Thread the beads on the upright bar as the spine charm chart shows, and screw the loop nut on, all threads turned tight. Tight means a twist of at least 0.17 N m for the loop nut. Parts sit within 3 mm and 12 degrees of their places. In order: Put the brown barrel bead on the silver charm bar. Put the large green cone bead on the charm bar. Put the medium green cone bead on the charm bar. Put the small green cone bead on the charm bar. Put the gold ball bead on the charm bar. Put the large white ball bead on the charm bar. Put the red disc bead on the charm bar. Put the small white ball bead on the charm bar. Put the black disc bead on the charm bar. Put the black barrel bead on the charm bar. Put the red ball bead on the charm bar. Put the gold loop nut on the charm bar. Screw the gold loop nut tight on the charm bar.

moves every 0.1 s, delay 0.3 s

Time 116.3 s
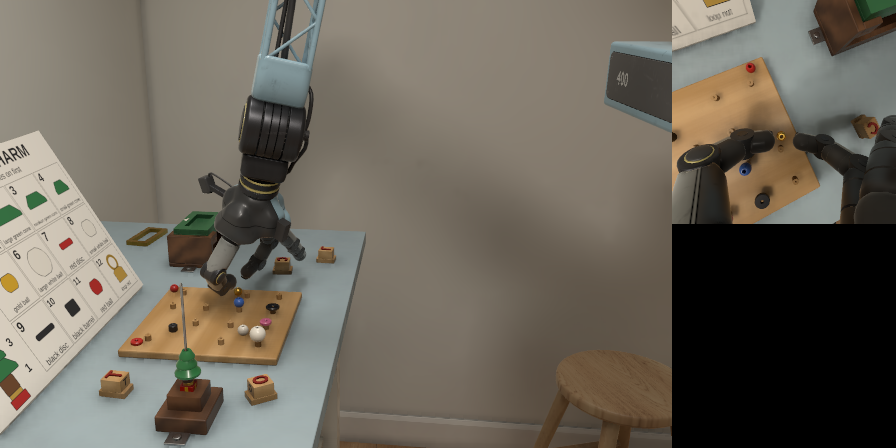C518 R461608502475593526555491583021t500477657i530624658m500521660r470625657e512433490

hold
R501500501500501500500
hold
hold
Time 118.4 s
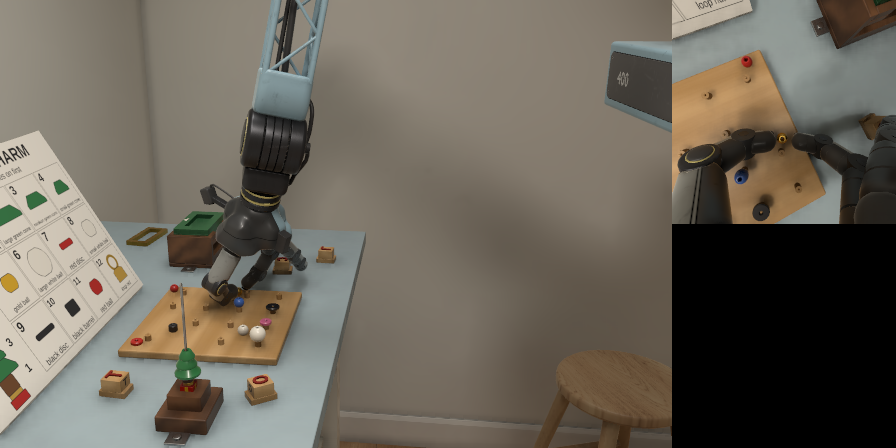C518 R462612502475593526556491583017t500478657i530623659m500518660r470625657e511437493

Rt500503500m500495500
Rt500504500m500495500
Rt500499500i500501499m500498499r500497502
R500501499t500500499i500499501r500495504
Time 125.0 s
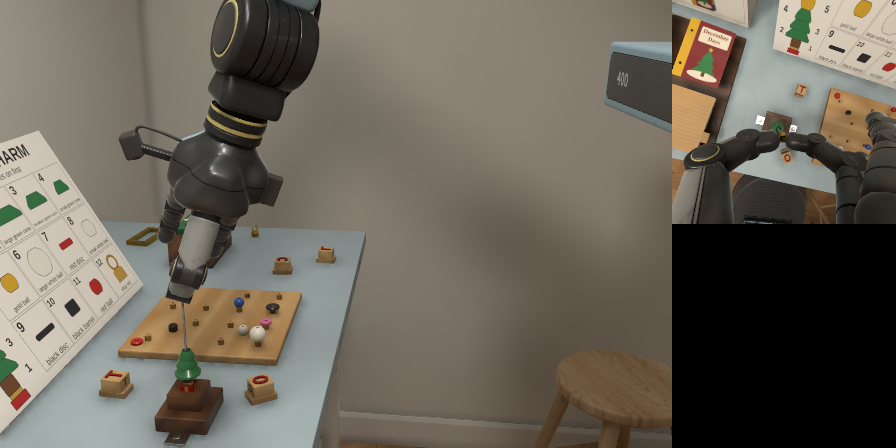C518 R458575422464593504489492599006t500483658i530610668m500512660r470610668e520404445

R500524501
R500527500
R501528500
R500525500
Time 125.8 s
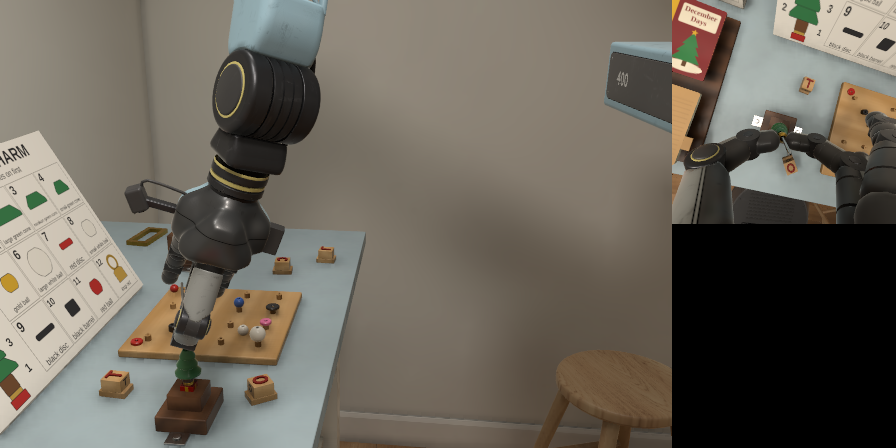C518 R458591422464593504489492599006t500483658i530610668m500512660r470610668e510418452

hold
Rt500498500m500502500
Rt500497500i500505497m500505500r500505497
Rt500494500i500509493m500508500r500510493
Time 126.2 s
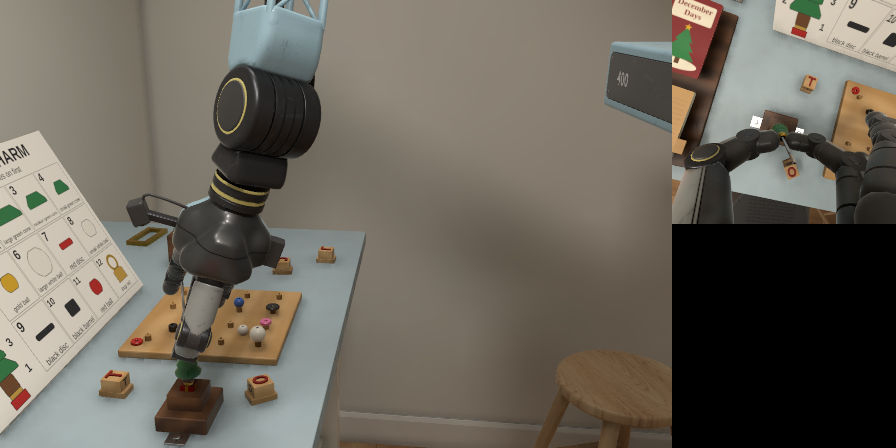C518 R458592422464593504489492599007t500482658i530610668m500512660r470610668e509420453

Rt500496500i500511492r500511492
Ri500509493r500509493
Ri500506495r500506495
Ri500503497r500504497
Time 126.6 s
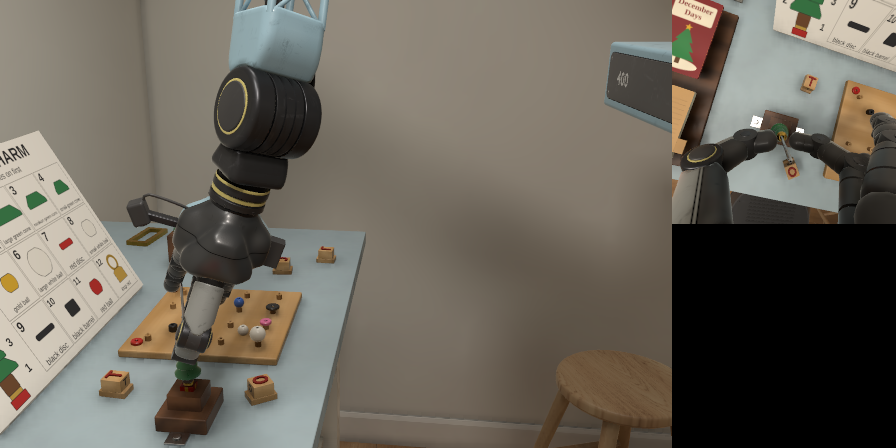C518 R458592422464593504489492599016t500479658i530616664m500518660r470616664e509420453

Ri500502498
hold
hold
R505493501
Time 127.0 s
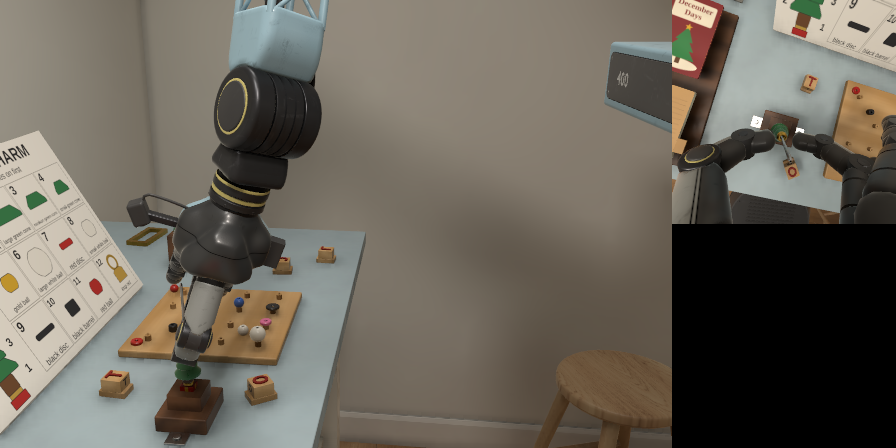C518 R458592422464593504489492599020t500477658i530624657m500520660r470625657e509420453

R511484502i500501500
R517474502
R522469503t500499500m500502500
R526468509500502503500t500495500m500505500
R528471518501504507500
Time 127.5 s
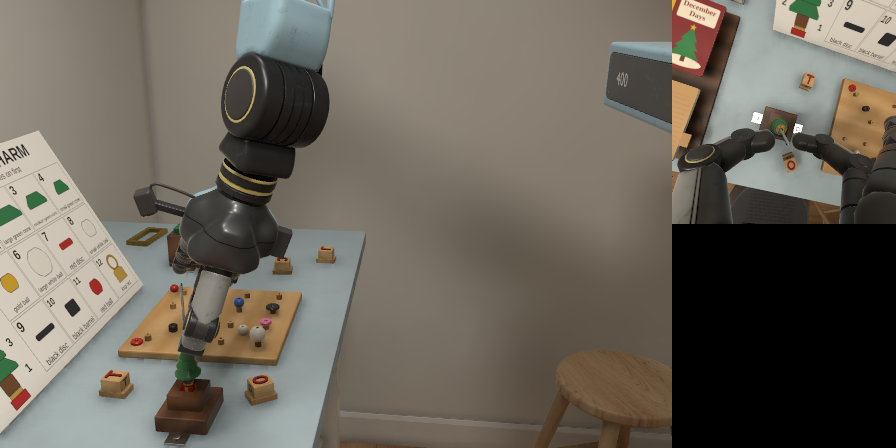C518 R462587423463593504489492599020t500477658i530625656m500520660r470624657e513414453

R523487529501506511500
R515505535502507515500
R507521539502509517500e479547554
R504528542503510518500e473558546
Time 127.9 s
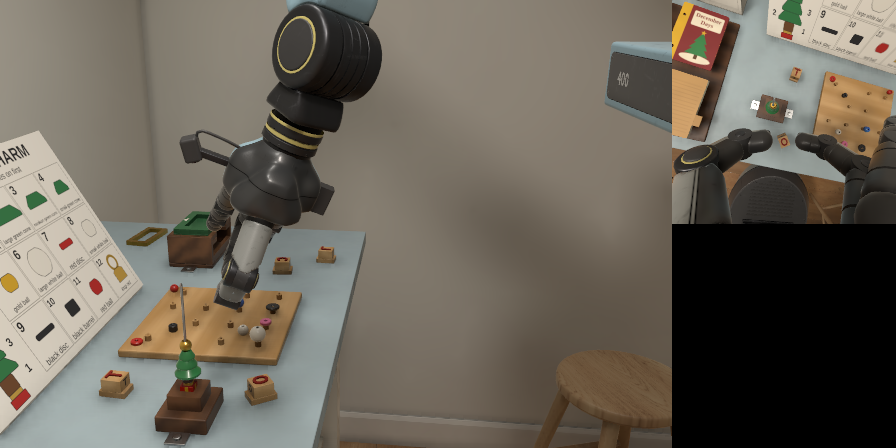C518 R472576430456589507495490599029t500473658i530625657m500525660r470624657e521406463

R503534543504511518500e468559520
R502538541504510516500e465556491
R500538533504508512500e469554488
R500536526504507509500e474552496
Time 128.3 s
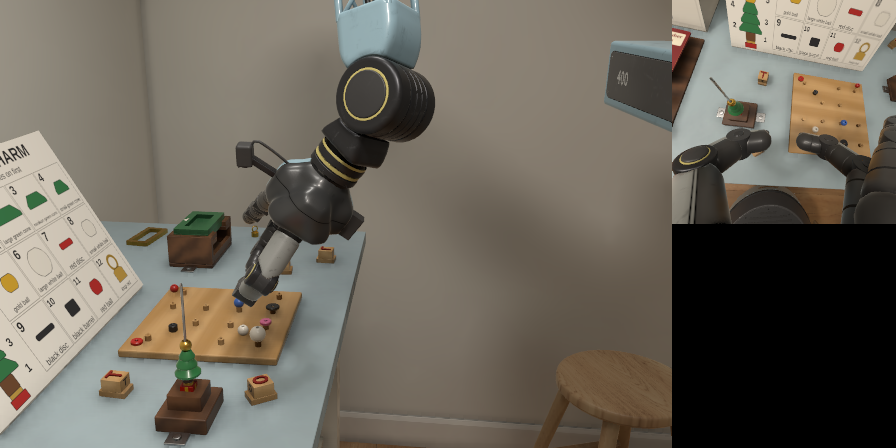C518 R474585447438577517511487599030t500472658i530625657m500525660r470624657e512425479

R501531517
R500524508502502503500
R499514502
R501507500
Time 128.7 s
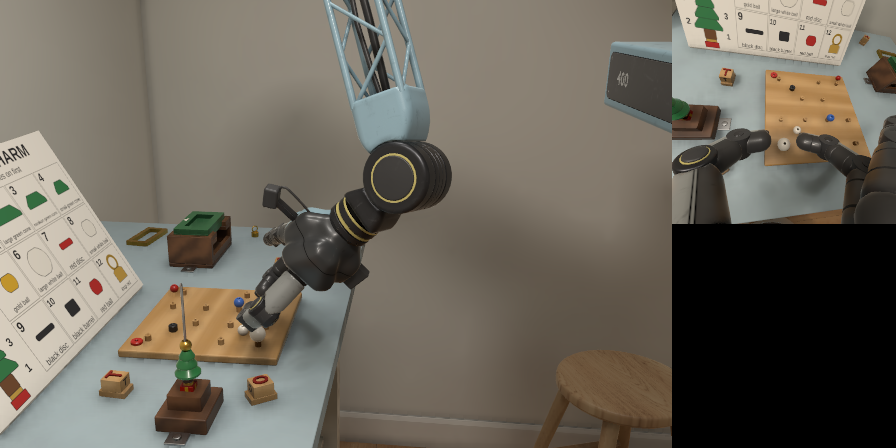C518 R474599458431568526521485597030t500472658i530625657m500525660r470624657e502445477

hold
hold
hold
hold
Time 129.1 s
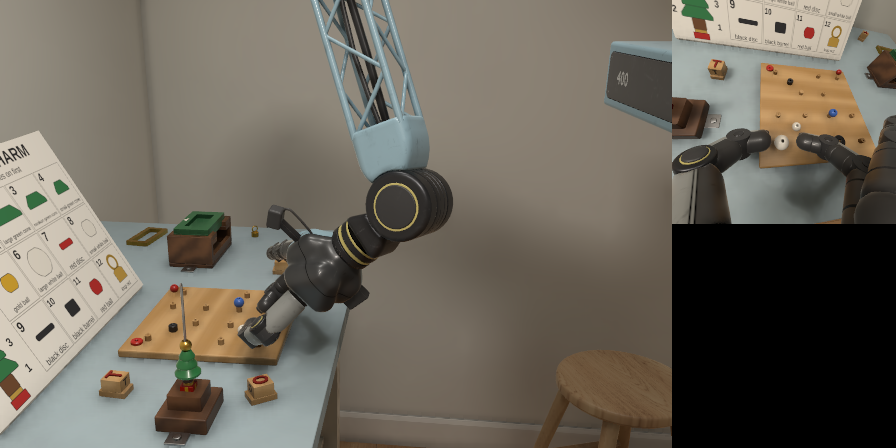C518 R474603458430566527522484596030t500472658i530625657m500525660r470624657e500450477

hold
R499504501
R499507501
R500510502
R500509501
R501510501
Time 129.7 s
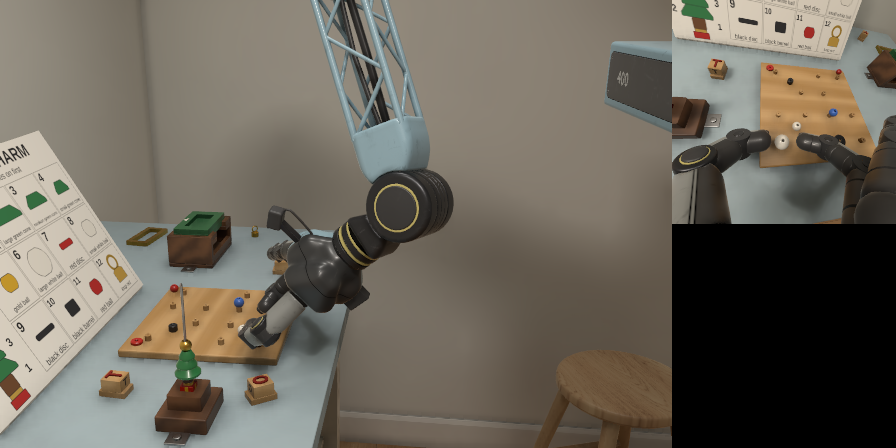C518 R474604458430566527522484596030t500472658i530625657m500525660r470624657e499451477

R501509501
R501507501
R500504501
hold
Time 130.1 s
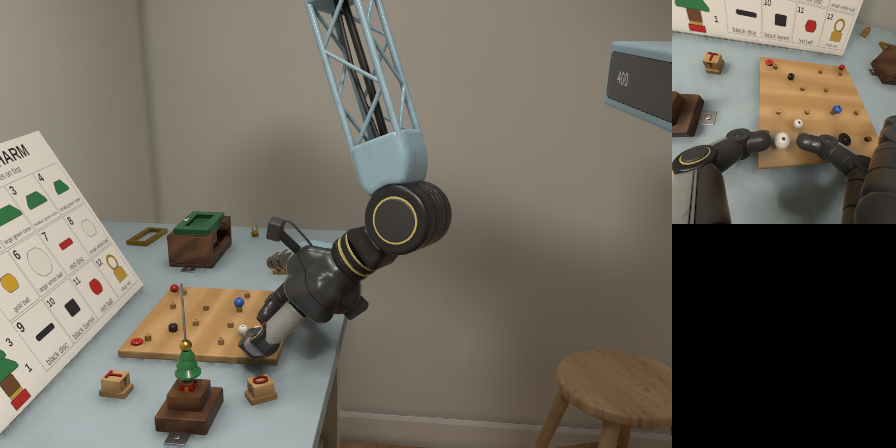C518 R474608459430566527522484596030t500472658i530625657m500525660r470624657e498455477

hold
Rt500504500m500498500
Rt500507500m500495500
Rm500495500
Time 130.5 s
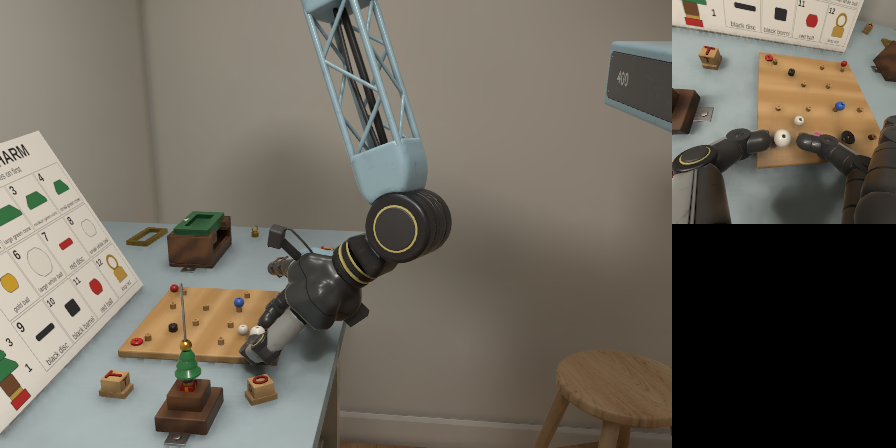C518 R474610459430566527522484596030t500472658i530625657m500525660r470624657e498457477

Rm500495500
Rt500498500m500495500
Rm500495500
Rt500499499m500498499
Rt500501499i500497502r500498502
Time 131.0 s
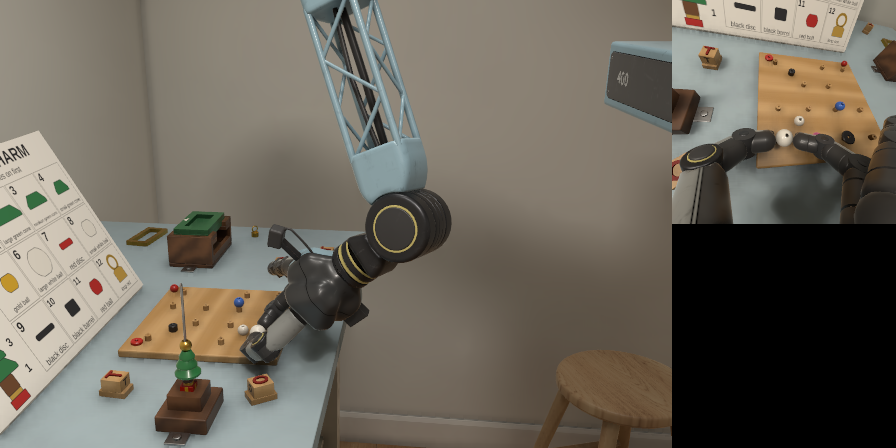C518 R474610459430566527522484596019t500478658i530625657m500520660r470624657e498456477

Rt500503499i500496503m500498499r500496503
Ri500495504r500496504
Ri500494505
Rr500495504
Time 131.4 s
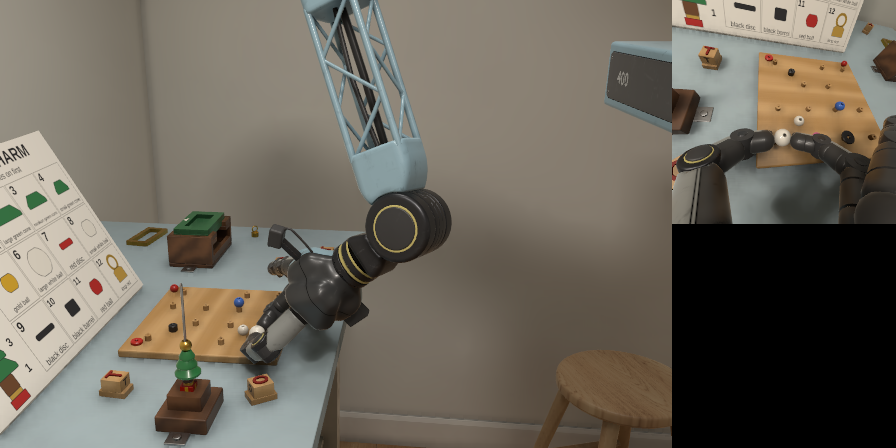C518 R474609459430566527522484596018t500476658i530623659m500518660r470624658e498456477

Ri500496504m500498499r500497503
Rt500502499i500497502m500497498r500497502
R500498500i500497502r500497502
R500496500i500499501m500497499
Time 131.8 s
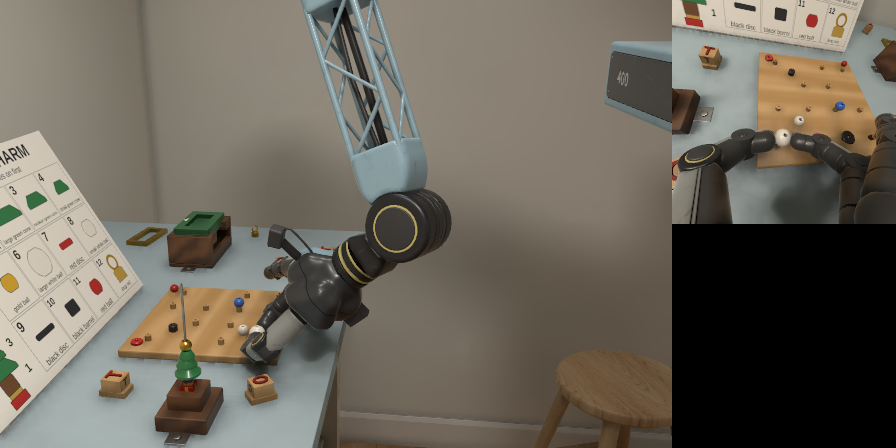C518 R474610459430566527522484596017t500477658i530617663m500517660r470618662e498456477

R500492500i500497502r500496503
R500487500i500497502r500495503
R500479499t500503499i500499500
R499472497i500498501r500497502
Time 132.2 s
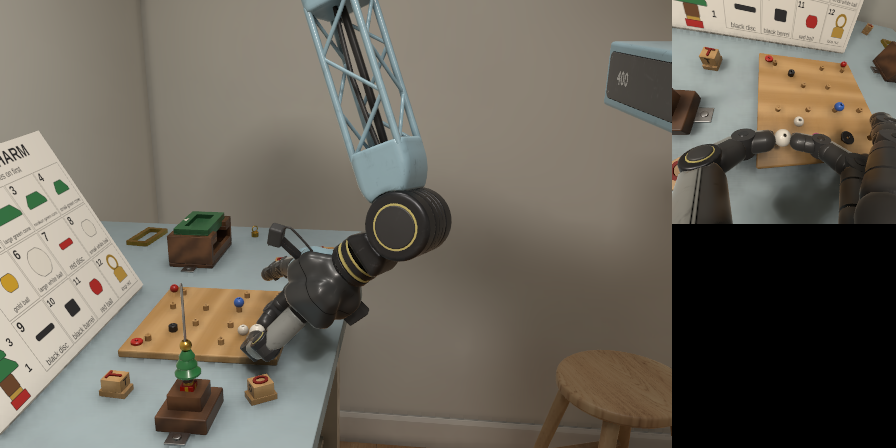C518 R474608459430566527522484596016t500478658i530615665m500517660r470615665e499455477

R496465491500498500500i500497502r500498501
R494459485499496500500m500496498
R491456479499495500500i500497502r500497502
R490456475500494500500i500497502
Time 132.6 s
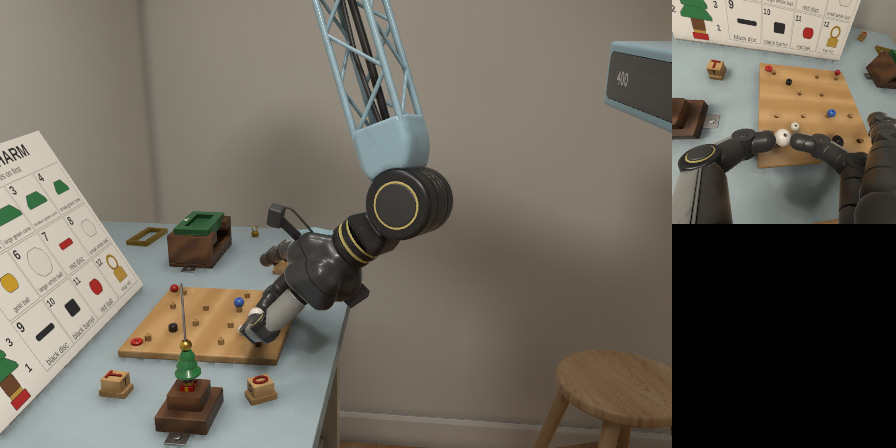C518 R474601459430566527522484596016t500478658i530612667m500517660r470610668e501447477

R488457471500493500500i500497502r500497502
R487459468500492500500t500503499i500497502r500497502
R485462466500492500500i500497501
R483467463499492500500i500498501m500495498r500497501
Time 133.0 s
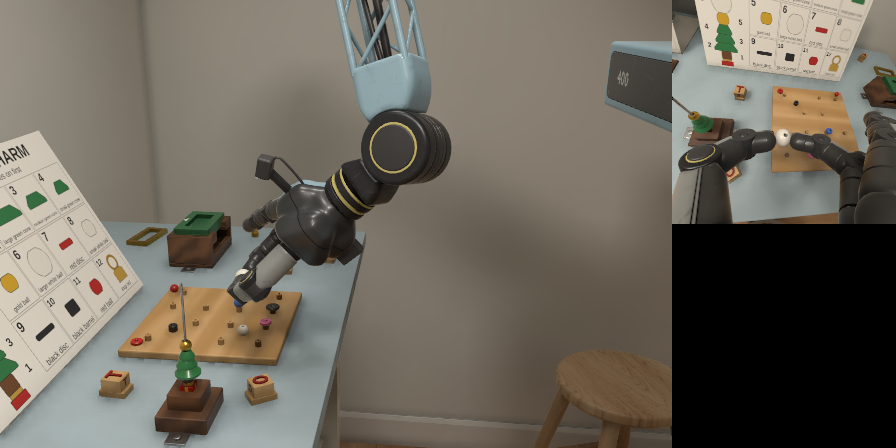C518 R470582449428566521514485598016t500478658i530608670m500517660r470607670e510424470

R480476461500492500500i500498501r500498501
R478486460500492500500i500498501r500498501
R479497464500494500500r500498501
R482505470500495500500i500498501
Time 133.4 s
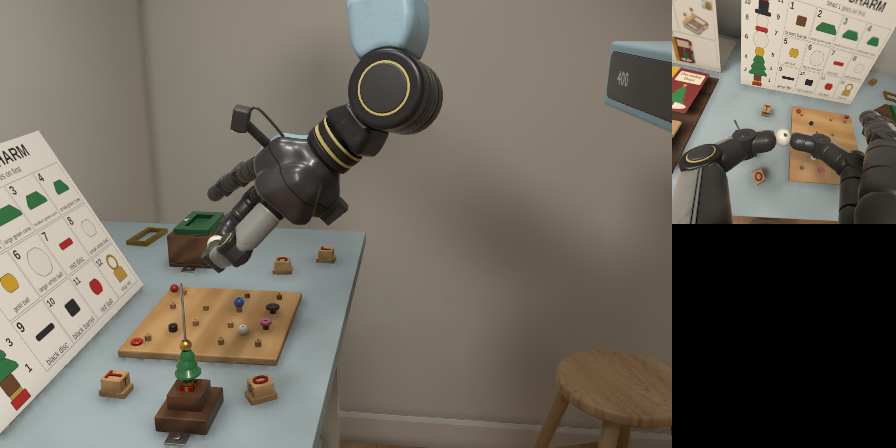C518 R464567435426566513503485599015t500478658i530604671m500517660r470604672e517411461

R488510480i500498501r500498501
R493511488i500498501r500498501
R498507494i500497501m500495498r500498501
R499503498i500497501r500497502
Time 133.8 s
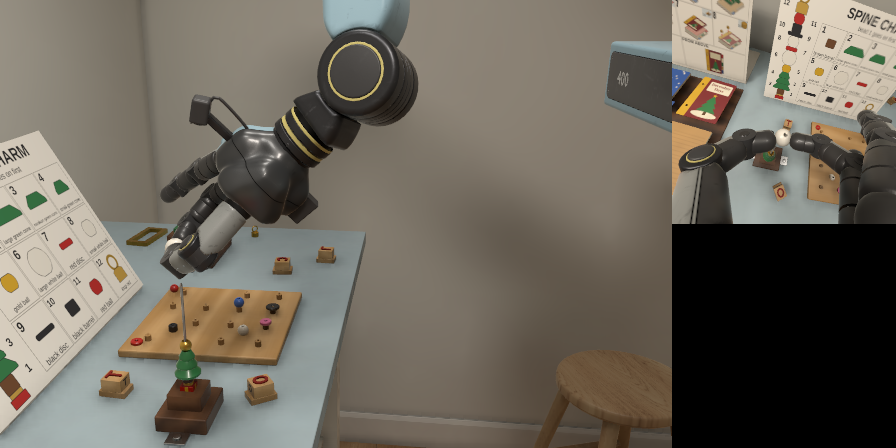C518 R456566421425566507495484599015t500478658i530602673m500517660r470602673e514412455

Ri500498501
R500500500t500504498i500499501r500498501
hold
hold
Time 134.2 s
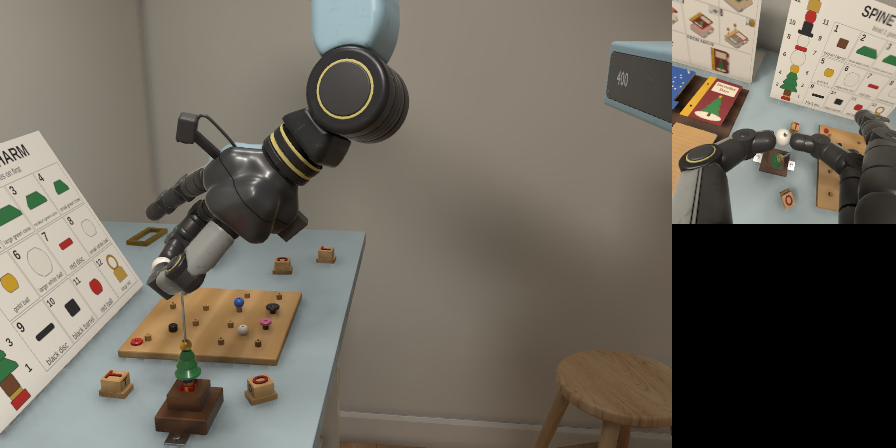C518 R454569418425566507495484599015t500478658i530599674m500517660r470599674e512415454

hold
hold
hold
R505501506
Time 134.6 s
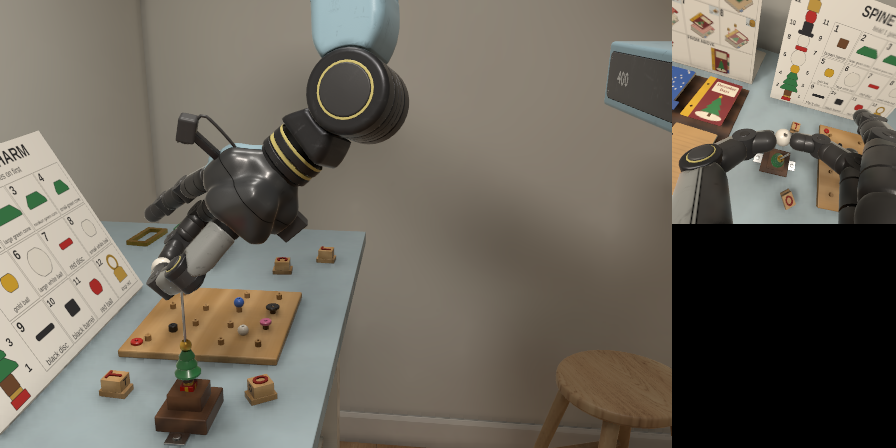C518 R454569418425566507495485599015t500479658i530598675m500517660r470598675e512415454

R509502511
R510505512
R507507507
hold
R501502501
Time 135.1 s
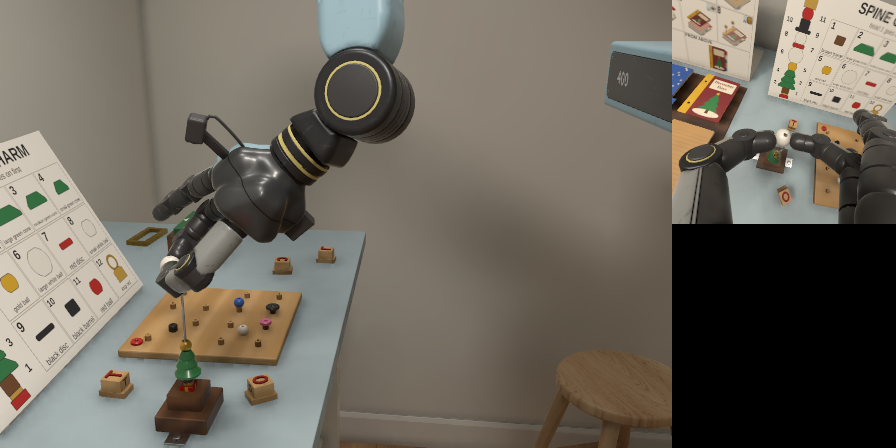C518 R457570422425566507495485599015t500479658i530598675m500517660r470598675e512415456

hold
hold
hold
R500502500
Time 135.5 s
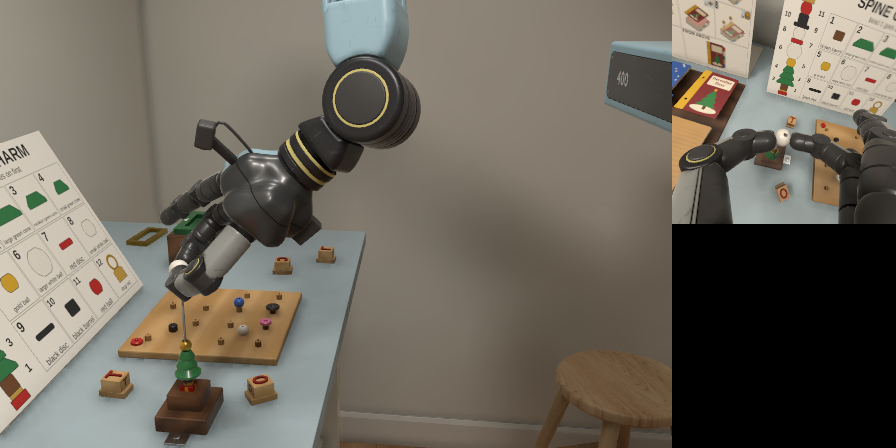C518 R458571422425566507495485599015t500479658i530598675m500517660r470598675e512416457

R500504500
R500506500
R500506500
R500505500
R500505500
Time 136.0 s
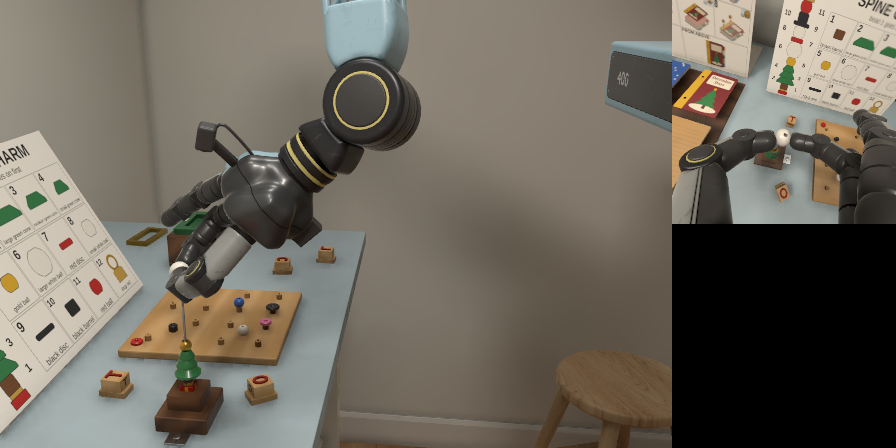C518 R458572422425566507495485599015t500479658i530598675m500517660r470598675e511418457

hold
R501502500
hold
hold
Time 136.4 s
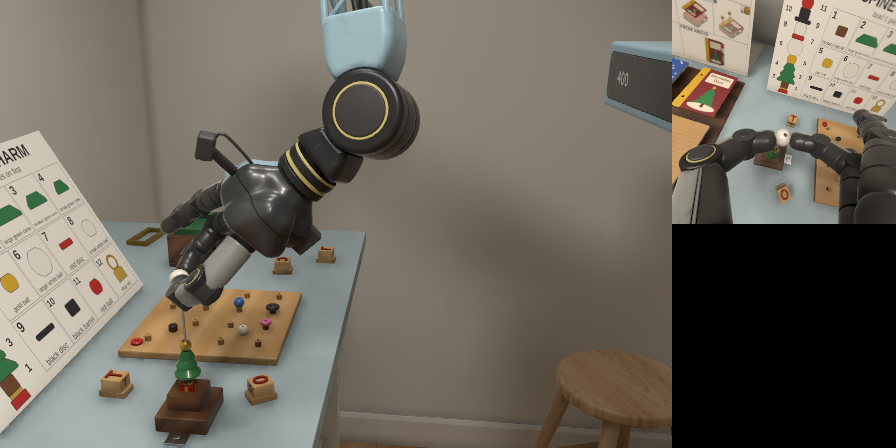C518 R458575422425566507495485599015t500479658i530598675m500517660r470598675e509420457

R500509500
R500519500
R500527500
R500529500
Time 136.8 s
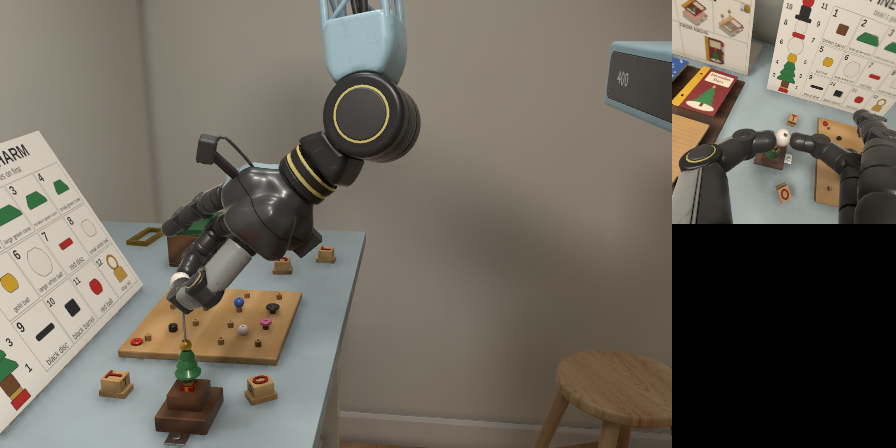C518 R458575422425566507495485599015t500479658i530598675m500517660r470598675e509421457

R500526500
R500519500t500502499i500499500m500496498
R500510500t500501500i500499500m500499500
Rt500499500i500501500m500501500
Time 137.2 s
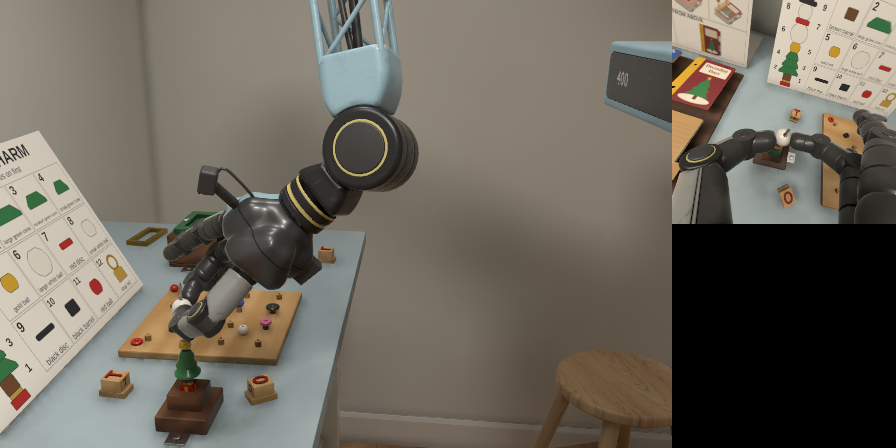C518 R458586422425566507495485599015t500479658i530598675m500517660r470598675e502432457

Ri500501500
Rt500499500m500501500
Rt500499500m500501500
Rt500496500m500503500
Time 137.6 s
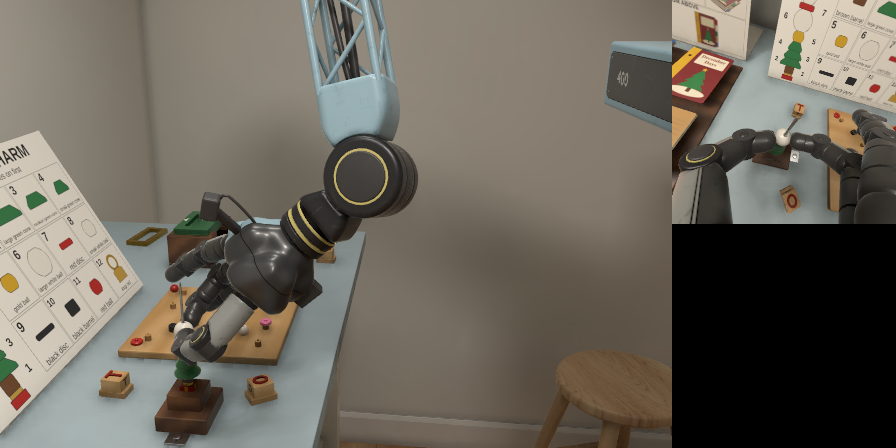C518 R458590422425566507495485599017t500478658i530598675m500518660r470598675e501435457

Rt500495500i500508495m500506500r500509495
Ri500516490r500518490
Rt500498500i500518488r500520488
Ri500517488r500516489
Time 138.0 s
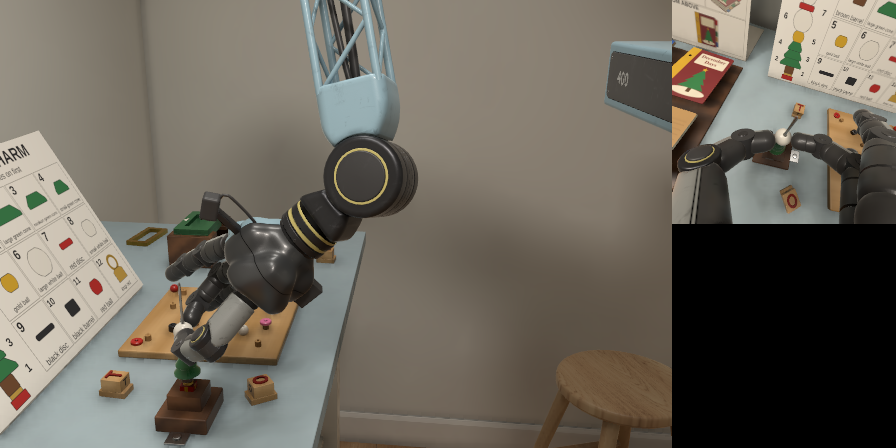C518 R458590422425566507495485599021t500476658i530598675m500520660r470598675e501435457

Ri500512491r500509493
Ri500507495r500506495
Ri500504497
Rr500503497
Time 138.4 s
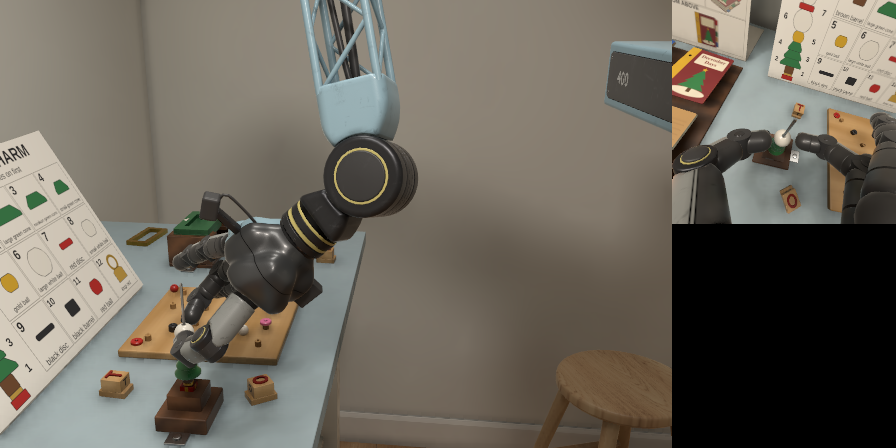C518 R458589422425566507495485599028t500473658i530616663m500524660r470618663e501435457

Ri500501499
hold
R500498500
R500491500
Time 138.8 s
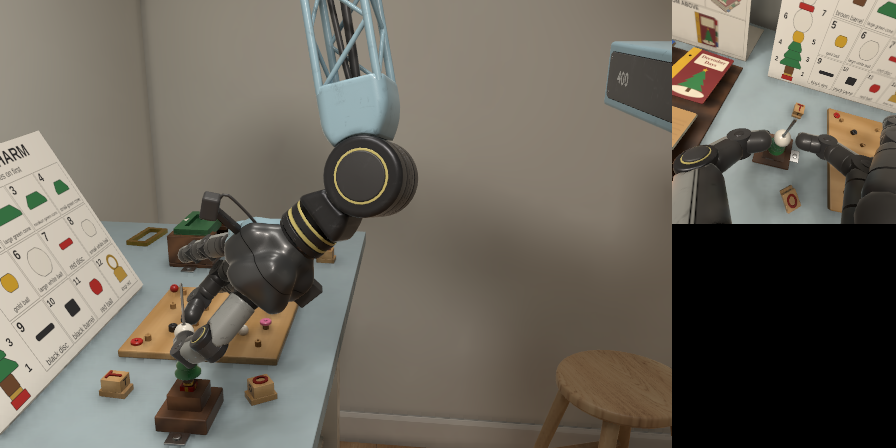C518 R458589422425566507495485599028t500473658i530624657m500524660r470624658e501435457

R500482500
R500472500
R500464500500499499500t500502500m500499500
R499457502500496498500t500502499i500499501m500497499r500499501
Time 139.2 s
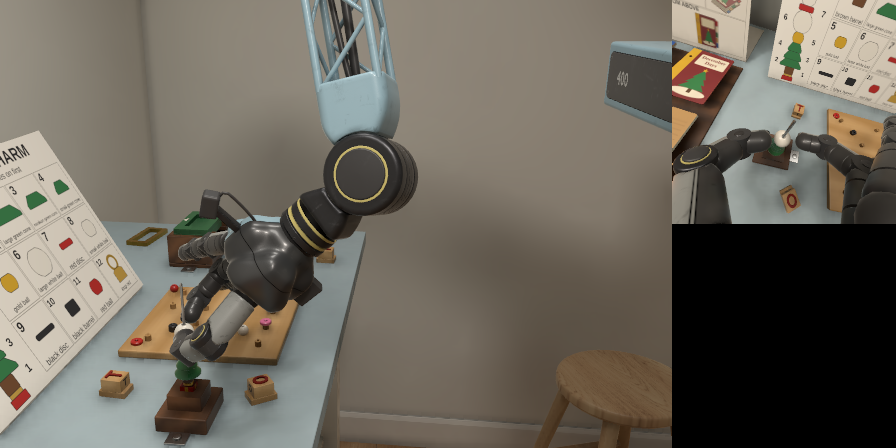C518 R458587422425566507495485599028t500473658i530625657m500524660r470625657e503432457

R497456505500490497500t500501500i500501500m500499500r500501500
R494469510500481494500t500501499i500499501m500498499r500499501
R493486514501473491500t500501500i500500499m500501500r500500499
R491498516502469489500
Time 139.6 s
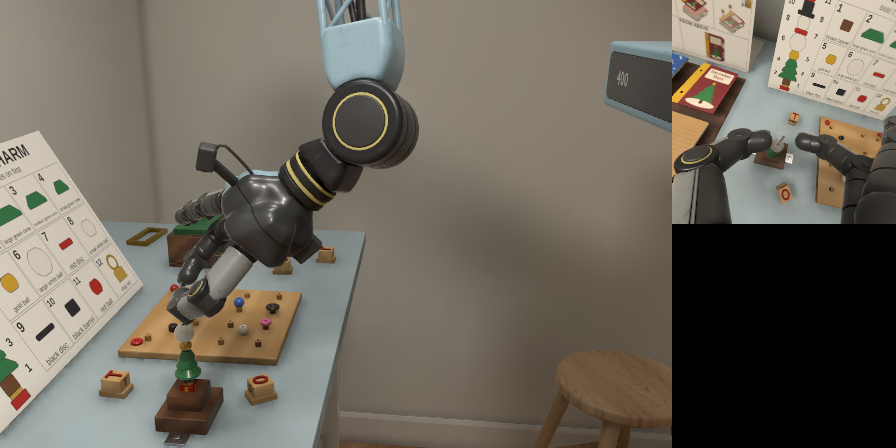C518 R458572422426567504491485598026t500474658i530624657m500523660r470624657e514414459

R491502516503467489500i500503497m500501500r500503497
R491504516504466489500
R490506516506466489500
R489507517508466489500
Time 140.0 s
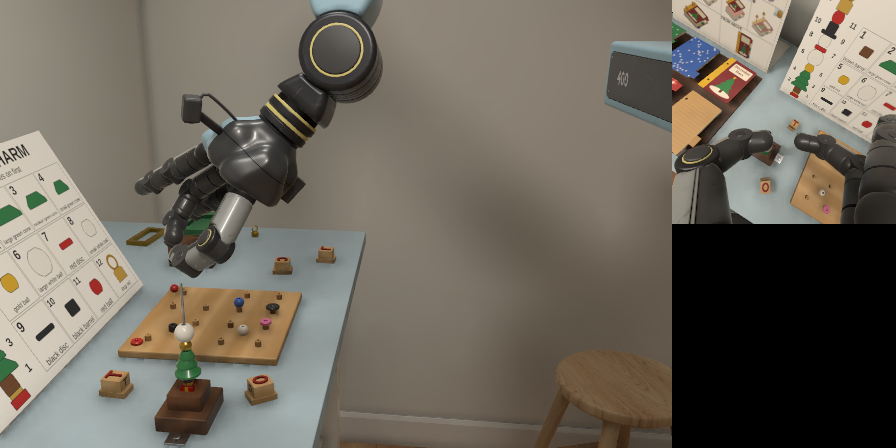C518 R455567426435574484460485590025t500475658i530621660m500523660r470621660e523407471

R488508515509466490500i500505496
R488510515510465492500r500504496
R488511515511464494500i500502498
R487512513511463495500
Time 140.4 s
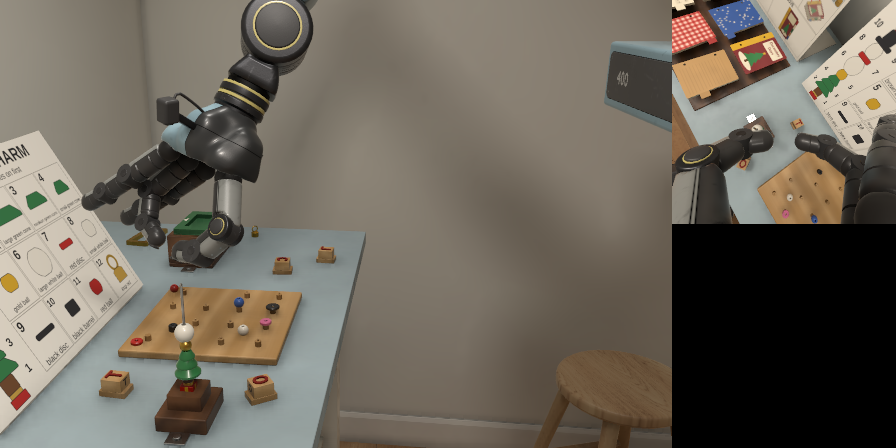C518 R452569432463586465418487556025t500475658i530622659m500523660r470622659e528414495

R488512512511464497500
R488513511512464499500
R489514511512464500500
R489514510511464501500e483524494
